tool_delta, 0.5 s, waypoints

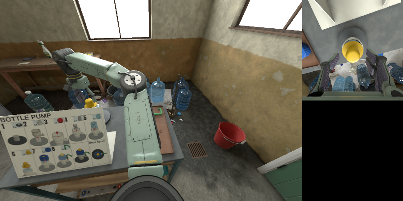R -387 391 474, 0 100 0, -99 0 15, 74. Base. Camera 584, 0 65 76, 100 0 0

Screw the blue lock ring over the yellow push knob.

R478422480500500485500 B500500500
